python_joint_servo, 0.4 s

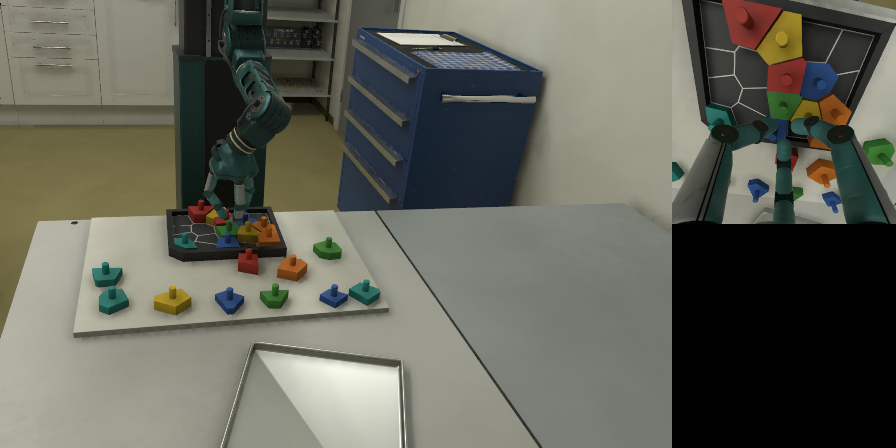R joints 1 -4 85 -36 -99 -64, 311 -69 89, 0 0 -100, 46 89 0, 21, tips 0 -19 152, 16 9 152, -16 9 152. Torso joints 825. Base. Camera 1451 -353 691, -81 37 -46, 37 92 10
arm.servo_j([0.022, -0.071, 1.478, -0.628, -1.722, -1.115])
arm.gripper.move(0.021)
arm.move_thumb(0.000, -0.019, 0.152)
arm.move_index(0.016, 0.009, 0.152)
arm.move_middle(-0.016, 0.009, 0.152)
torso.move(0.825)
base.move(0.000, 0.000, 0.000)

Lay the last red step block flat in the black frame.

arm.servo_j([-0.006, 0.188, 1.171, -0.600, -1.724, -1.023])
arm.move_index(0.017, 0.009, 0.152)
arm.move_middle(-0.016, 0.010, 0.153)
